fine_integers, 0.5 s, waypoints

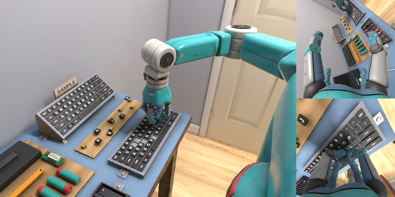R 407 -278 43, 0 0 -100, -100 -1 0, 4, tips 0 -9 122, 10 0 122, 0 9 122, -9 0 122. L 438 201 261, 27 -80 -53, -94 -12 -31, 126, tips 0 73 123, 73 0 123, 0 -73 123, -73 0 123. Base. Camera 190 218 501, 36 -73 -58, -89 -45 2
40743,-27769,4252,22264,-22148,-69,380,0,-861,12177,967,0,12215,0,858,12163,-934,0,12209,43844,20090,26119,16835,-17659,12283,12610,0,7273,12311,7281,0,12307,0,-7281,12307,-7281,0,12308,0,0,0

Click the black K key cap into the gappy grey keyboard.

40798,-27695,3021,22264,-22137,-71,0,0,-366,11885,70,0,11715,0,158,11764,-35,0,11706,43835,20091,26122,16833,-17664,12291,12610,0,7274,12311,7282,0,12307,0,-7282,12307,-7282,0,12307,15,0,0
